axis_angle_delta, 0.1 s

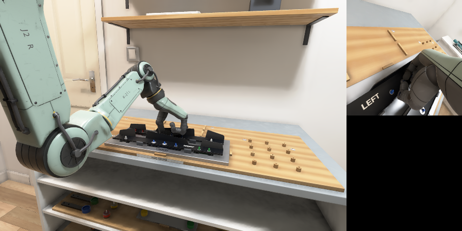R 556 31 32, 0 5 -100, 72 -69 -4, 0, tips 22 43 128, 25 68 129, 8 52 89, -13 48 79. Base. Camera -8 -375 312, 78 56 -27, 59 -81 3

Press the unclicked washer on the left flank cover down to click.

position: -0.1 0.1 -1.5; rotation: -0.02 1.00 0.10 0.4; gripper: 0.0; thumb: 0.0 0.4 -0.1; index: 0.0 -0.2 0.0; middle: 0.0 0.1 -0.1; ring: 0.0 0.0 -0.1
base: 0.0 0.0 0.0
